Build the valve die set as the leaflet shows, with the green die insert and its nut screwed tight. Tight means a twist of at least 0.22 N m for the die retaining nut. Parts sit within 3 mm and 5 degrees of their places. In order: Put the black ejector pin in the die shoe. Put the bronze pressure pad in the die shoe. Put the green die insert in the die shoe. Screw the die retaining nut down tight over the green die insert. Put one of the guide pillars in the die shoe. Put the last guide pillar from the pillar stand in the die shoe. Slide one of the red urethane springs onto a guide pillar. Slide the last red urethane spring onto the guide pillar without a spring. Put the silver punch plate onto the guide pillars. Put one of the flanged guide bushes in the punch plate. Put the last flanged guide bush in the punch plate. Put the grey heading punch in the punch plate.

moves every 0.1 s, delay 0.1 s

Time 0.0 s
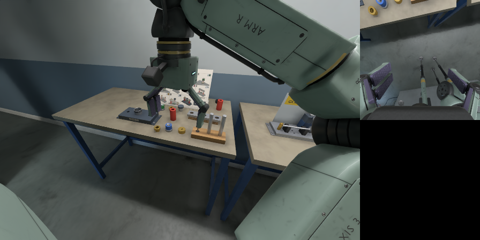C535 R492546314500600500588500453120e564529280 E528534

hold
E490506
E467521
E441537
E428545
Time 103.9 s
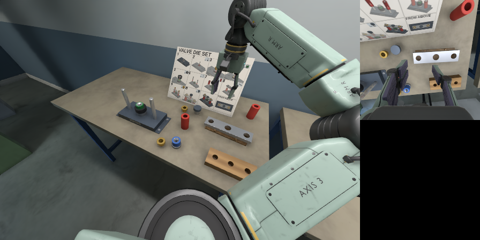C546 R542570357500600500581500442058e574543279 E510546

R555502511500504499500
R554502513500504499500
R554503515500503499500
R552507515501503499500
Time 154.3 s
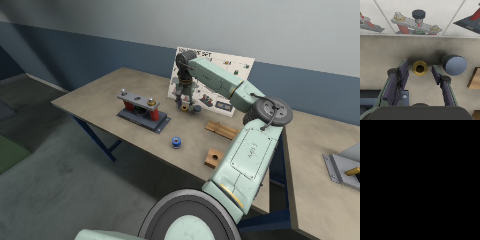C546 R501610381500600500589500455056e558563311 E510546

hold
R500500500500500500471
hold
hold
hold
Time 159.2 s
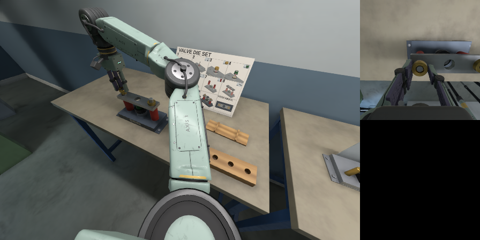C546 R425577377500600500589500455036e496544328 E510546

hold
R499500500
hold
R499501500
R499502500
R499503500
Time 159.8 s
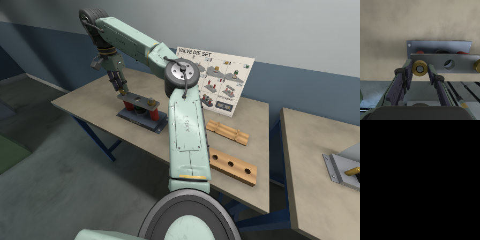C546 R425577377500600500589500455036e496544328 E510546

R499503500
R499503500
R499503500
R499503500
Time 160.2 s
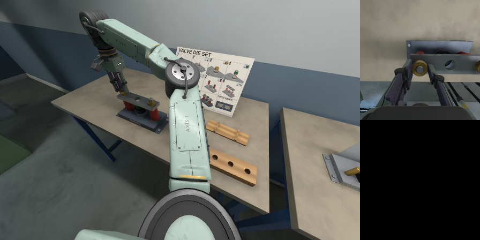C546 R425578377500600500589500455036e496545329 E510546

R499505500
R499508500
R499510500
R500499501
hold
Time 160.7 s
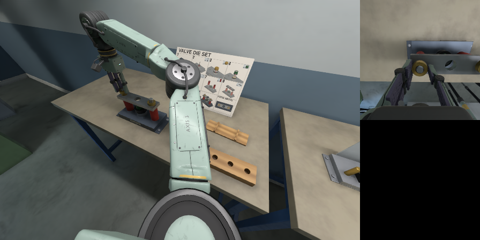C546 R425579377500600501589501455036e496545329 E510546

hold
hold
hold
hold
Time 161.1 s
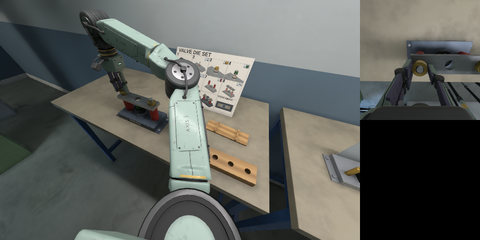C546 R425578377500600500589500455036e496545329 E510546

R499496499
R499494499
R499494500
hold
R500498500
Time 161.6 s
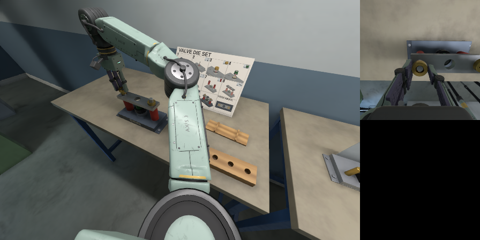C546 R425577377500600500589500455036e495544328 E510546

hold
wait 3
R499500500
R499501500500500501500
hold
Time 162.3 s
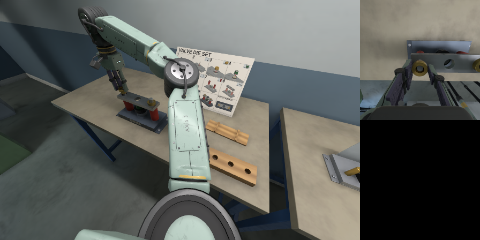C546 R425576377500600500589500455036e495544328 E510546

R499502500
R499503499
R499504500
R499503500
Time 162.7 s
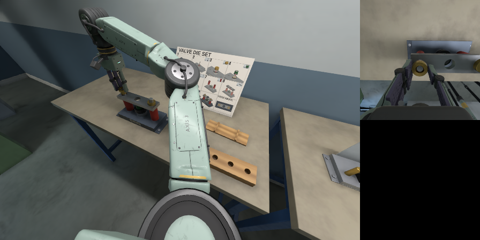C546 R425577377500600500589501455036e496544328 E510546

R499503500
R499504500
R499505500
R499505500
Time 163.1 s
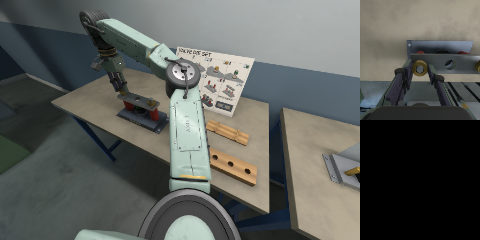C546 R425578377500600500589501455036e496545329 E510546

R499507500
R499509500
R500497500500500500500
R500491500
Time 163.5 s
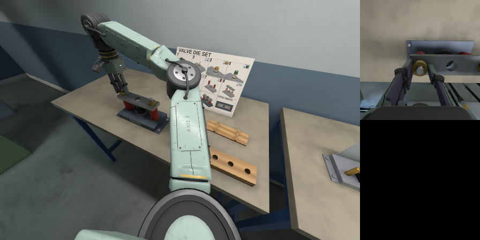C546 R425580377500600500589500455036e497546329 E510546

hold
hold
hold
hold
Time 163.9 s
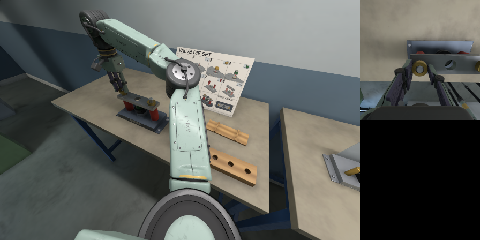C546 R425578377500600501589501455036e496545329 E510546

R499497500500500501500
R499494500
R499494500
R499496500
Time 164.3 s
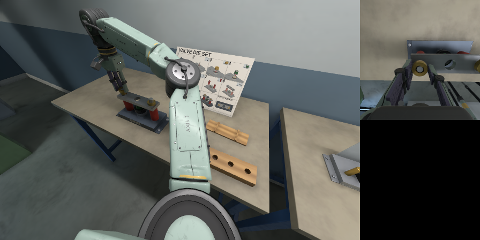C546 R425577377499600500589501455036e496544329 E510546

hold
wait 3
R499500499
R499501499
hold
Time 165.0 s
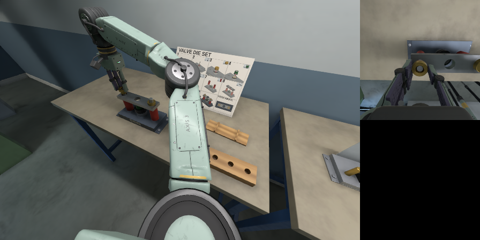C546 R425577377499600500589501455036e496544328 E510546

R499502500
R499503500
R499504500
R499504500
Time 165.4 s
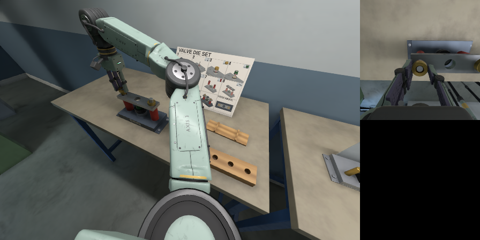C546 R425577377499600501589501455036e496544329 E510546

R499504500
R499504500
R499504500
R499505500
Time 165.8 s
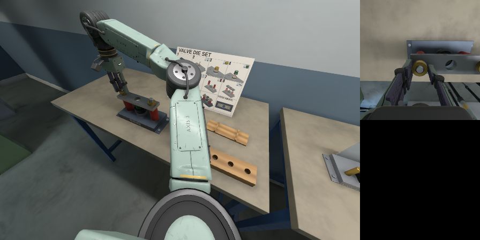C546 R425579377499600501589501455036e497545329 E510546

R499506500
R499506500
R499505500
R499505500
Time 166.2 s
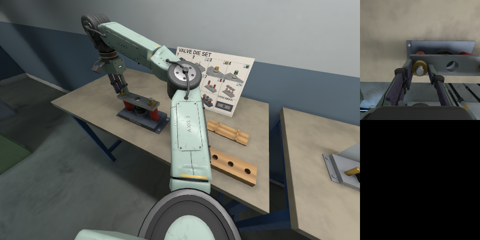C546 R425581377499600501589501455036e497546329 E510546

R499504500
hold
hold
R499500500500500500520
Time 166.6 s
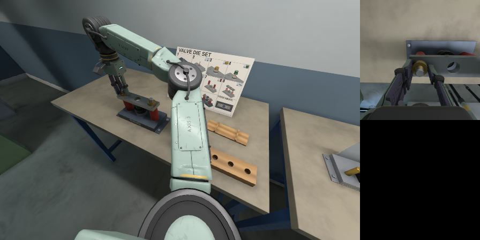C546 R425582377499600500589501455036e498546329 E510546

hold
hold
hold
hold
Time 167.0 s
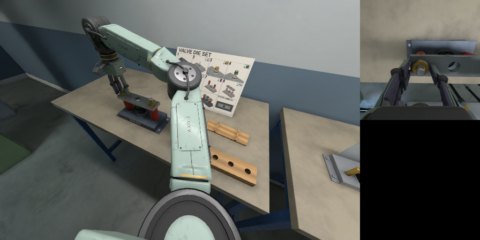C546 R424582377499600500589501455051e497546329 E510546

hold
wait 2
R500497500
R500494500
R500487500
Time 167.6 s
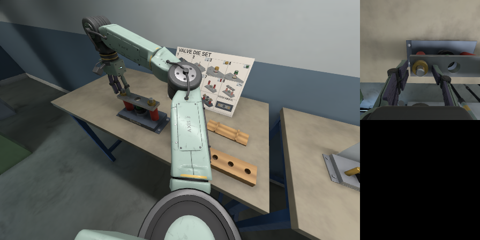C546 R424582377499600500589501455056e497546329 E510546

R501482500500500500506
R509476500
R520474499
R536482500
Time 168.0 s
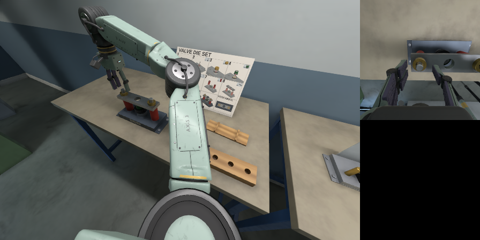C546 R426575377499600500589501455062e497543328 E510546

R550494500
R556507500
R558513499
R557517499
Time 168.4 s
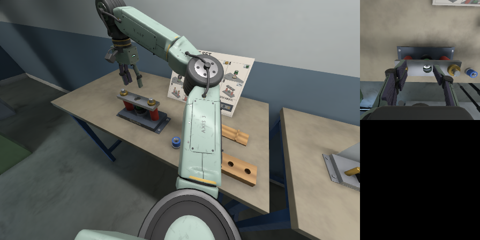C546 R444571377499600501589501455062e513541326 E510546

R556518499
R557519500
R555518500
R555518499
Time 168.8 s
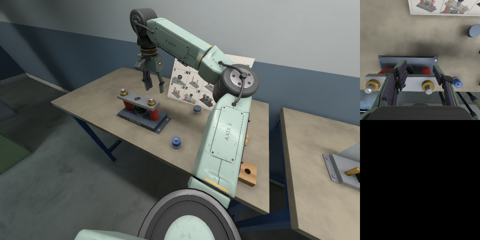C546 R468578376499600501589501455062e534546321 E510546

R557519499
R557519499
R557520499499501499500e533501474
R555520499e530498473
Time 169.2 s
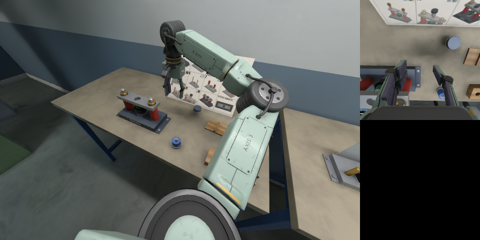C546 R491586376499600501589501455062e551552313 E510546

R553520499e527505476
R544521500e522511482
R535521500
R522517500
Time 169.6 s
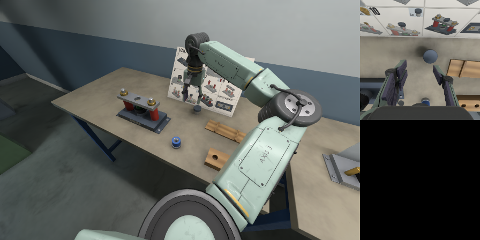C546 R512594376499600500589501454062e562553303 E510546

R511512500
R503507500
R501504500
hold
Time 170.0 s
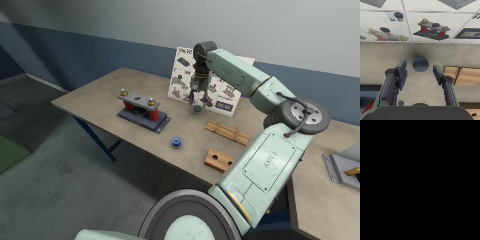C546 R519600376500600500589500455062e566556301 E510546

hold
hold
R500506500
R501512500
R502515500
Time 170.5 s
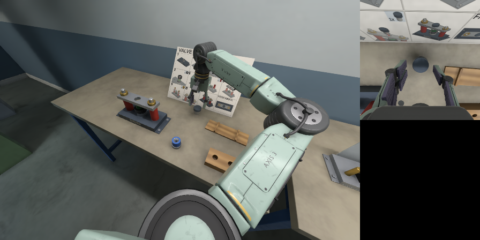C546 R519601376500600500589500454062e566557301 E510546

R501514500
R500508499
hold
hold
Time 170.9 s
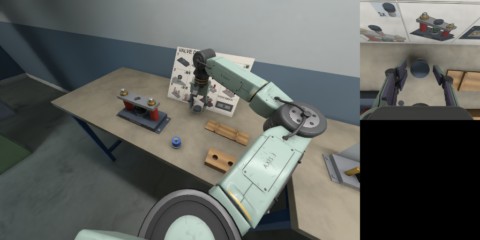C546 R519606376500600500589500454062e567560300 E510546

R500500500500499500471
hold
R500500500500500500500
hold
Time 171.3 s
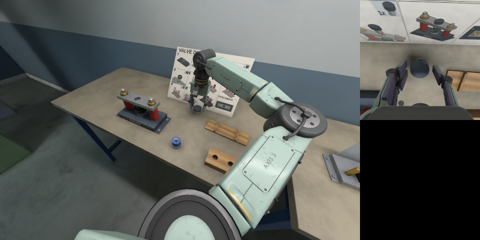C546 R519606376500600500589500455057e567560300 E510546

hold
hold
hold
hold
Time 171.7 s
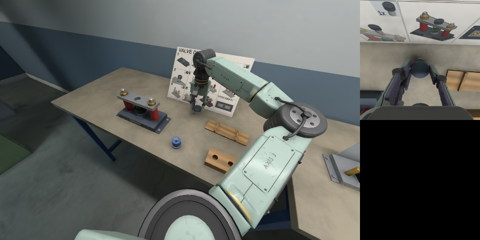C546 R519606376500600500589500455043e567560300 E510546

hold
hold
R499494500
R497487501
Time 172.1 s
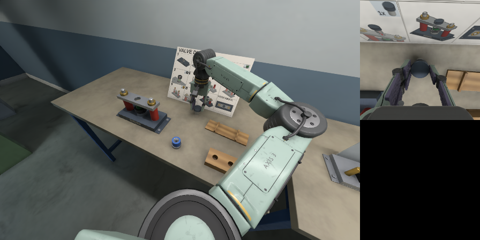C546 R519606376500600500589500455043e567560300 E510546

R488475503
R478467505
R466466507
R458469508
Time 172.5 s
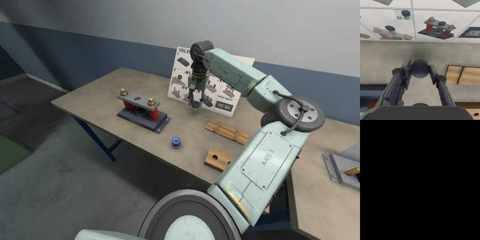C546 R514598377500600500589500455043e563555303 E510546

R452471509
R450473507
R449473504
R451473501
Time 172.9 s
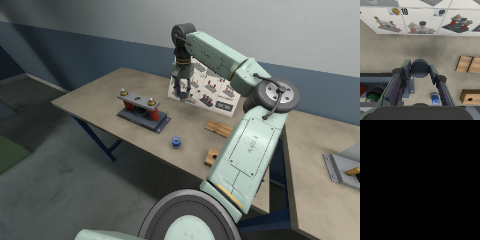C546 R496586380500600500589500455043e550548312 E510546

R451473497
R451473493
R452474490
R452473487
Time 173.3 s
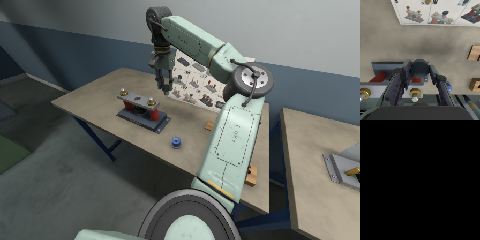C546 R475575379500600500589500455043e536542318 E510546

R454475484
R455477481
R457486481
R464498484
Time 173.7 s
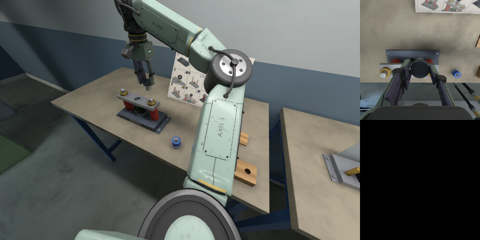C546 R455565373500600500589500455043e522536321 E510546

R476513489
R487521494
R495521497
R499513499
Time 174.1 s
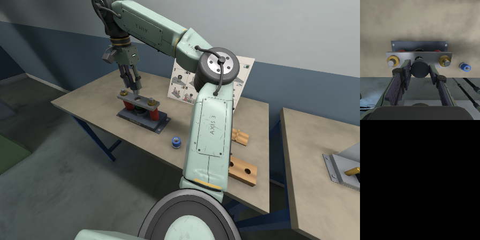C546 R444569368500600500589500455043e517537323 E510546

R500507500
hold
R500500500
hold
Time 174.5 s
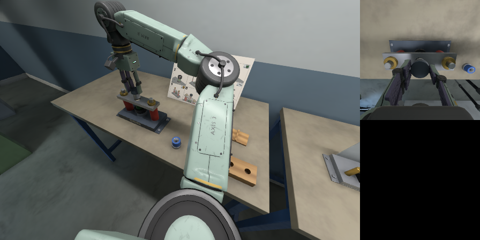C546 R444573367500600500589500455043e518539323 E510546

hold
R500500499
R499501499
R499502499
R499502500
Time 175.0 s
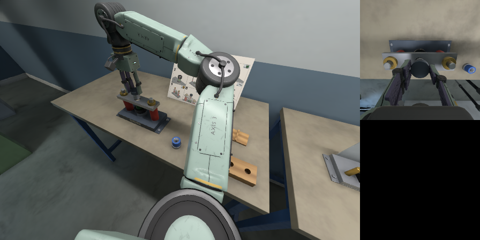C546 R444574367500600500589500455043e518539323 E510546

R500503500
R500503500
R500503499
R500503499
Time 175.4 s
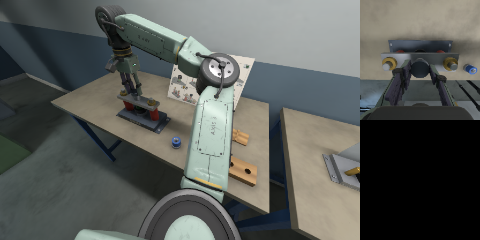C546 R443575367500600500589500455043e519539324 E510546

R500504500
R500504500
R500504500
R500504500
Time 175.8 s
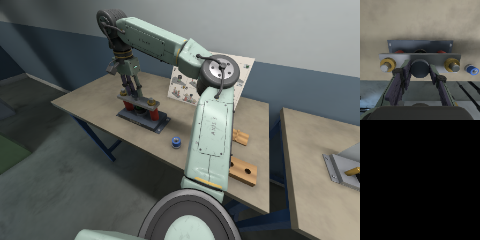C546 R443577367500600500589500455043e519540324 E510546

R500504500
R500504500
R500504500
R500504500
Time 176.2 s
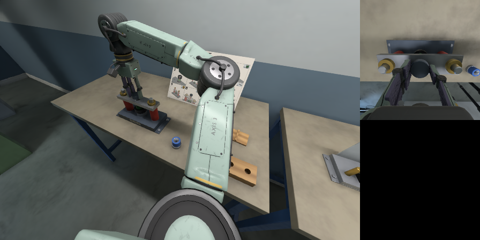C546 R443580367500600500589500455043e520541324 E510546

R500504500
R501504500
R501503500
hold
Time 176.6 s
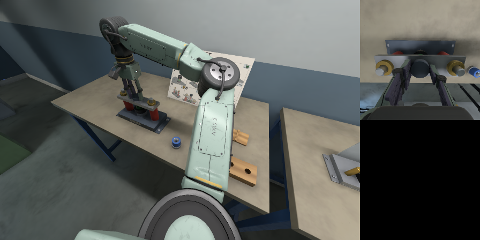C546 R443582367500600500589500455043e520542325 E510546

hold
R500500499500500500519
hold
R500500500
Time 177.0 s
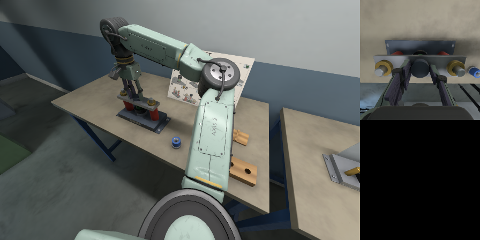C546 R443582367500600500589500455047e520542325 E510546

hold
hold
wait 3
R500494500
R500487500
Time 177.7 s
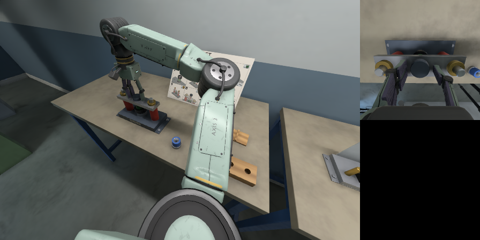C546 R443582367500600500589500455062e520542325 E510546

R500475500
R497466500
R485462504
R471466508
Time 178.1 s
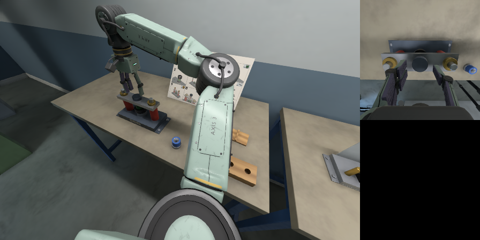C546 R443573367500600500589500455062e518539323 E510546

R460478512
R456490512
R458497512
R466500510
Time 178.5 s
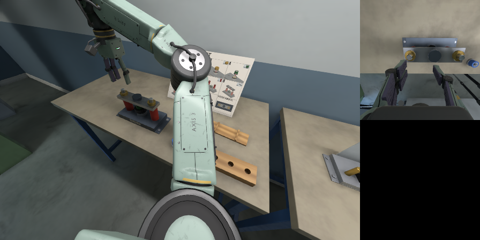C546 R429562371500600499589500455062e498535324 E510546

R476501507
R485501504
R493501502
hold
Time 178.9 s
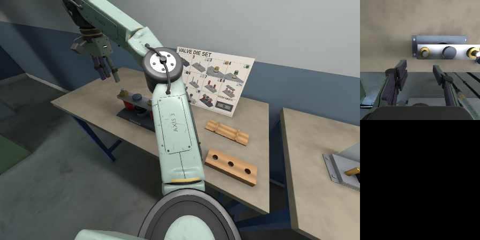C546 R418562374500600499589500455062e484536323 E510546

R500500501
hold
hold
hold
